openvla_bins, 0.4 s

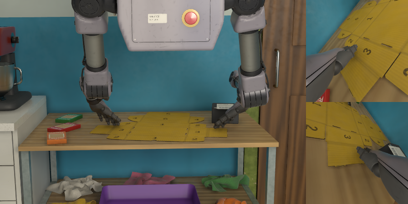R 343 126 1949, 11 99 6, -65 3 76, 30, tips 55 104 74, 30 143 96, 5 154 100, -20 145 98, -44 122 85. L -212 121 2002, -6 100 5, -44 1 -90, 30, tips 55 -104 74, 30 -144 96, 5 -154 101, -20 -145 97, -44 -122 85. Base. Camera 1309, -1 -98 -18

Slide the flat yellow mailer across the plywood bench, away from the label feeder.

129 131 111 129 121 127 75 128 128 128 128 128 129 128 127 129 128 128 128 128 128 128 125 133 99 128 128 128 77 128 128 128 128 129 130 128 129 129 128 128 128 128 128 128 128 128 128
